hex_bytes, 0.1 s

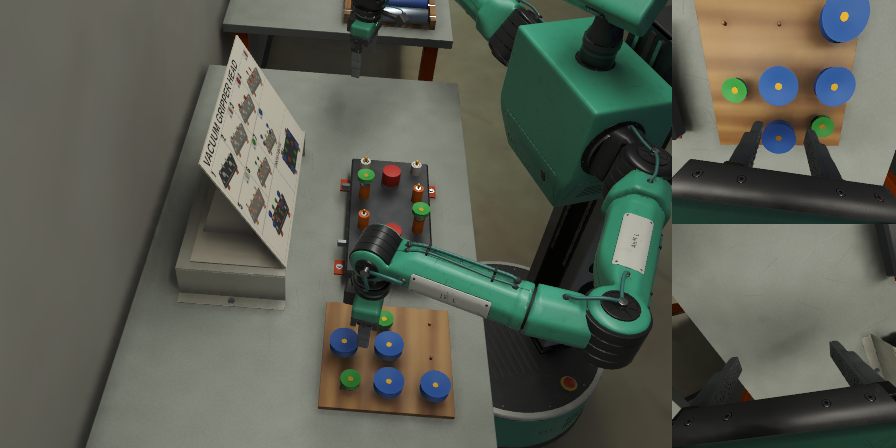R 120 980 1513, 0 100 0, -36 0 -93, 110. L 110 1054 751, 1 100 0, -22 0 -97, 51. Base. Camera 1151, 4 72 69, 100 -5 0

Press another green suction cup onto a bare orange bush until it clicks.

8008008008008008000007EB8E3865816806859886800800800
